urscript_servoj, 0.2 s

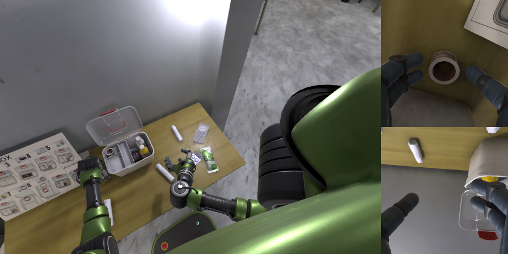R joints -45 -26 114 -70 -88 -29, 417 -150 172, 82 -3 -58, -7 99 -14, 63, tips 0 -41 146, 12 40 147, -12 40 147. L joints -4 11 71 -16 -44 -156, 593 210 26, 0 0 -100, 97 23 0, 52, tips 0 35 146, 12 -34 147, -12 -34 147. Torso joints 704. Base. Camera 93 -36 947, 47 -28 -84, -51 -86 0
servoj([-0.7804, -0.4577, 1.9874, -1.2160, -1.5408, -0.5041]) # right
rq_move(127) # right
set_thumb([0.000, -0.041, 0.146]) # right
set_index([0.012, 0.040, 0.147]) # right
set_middle([-0.012, 0.040, 0.147]) # right
servoj([-0.0618, 0.1976, 1.2336, -0.2724, -0.7755, -2.7189]) # left
rq_move(150) # left
set_thumb([0.000, 0.035, 0.146]) # left
set_index([0.012, -0.034, 0.147]) # left
set_middle([-0.012, -0.034, 0.147]) # left
set_torso([0.704])
set_base([0.000, 0.000, 0.0000])

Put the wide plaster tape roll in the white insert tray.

rq_move(126) # right
set_thumb([0.000, -0.040, 0.146]) # right
servoj([-0.0619, 0.1972, 1.2344, -0.2722, -0.7760, -2.7190]) # left
rq_move(192) # left
set_thumb([0.000, 0.023, 0.146]) # left
set_index([0.012, -0.021, 0.147]) # left
set_middle([-0.012, -0.022, 0.147]) # left
